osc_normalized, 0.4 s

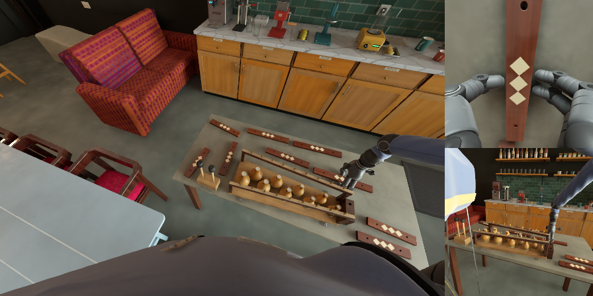R 583 -687 4, 0 0 -100, -94 35 0, 50, tips 0 -36 160, 15 36 161, -15 36 161. Base. Camera 128 -7 933, 57 4 -82, 5 -100 -1

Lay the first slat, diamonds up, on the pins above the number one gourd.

[-0.002, 0.001, -0.008, 0.000, 0.000, 0.000, 0.46, 0.000, 0.026, -0.013, 0.000, -0.032, -0.008, 0.000, -0.033, -0.007, 0.000, 0.000, 0.000]
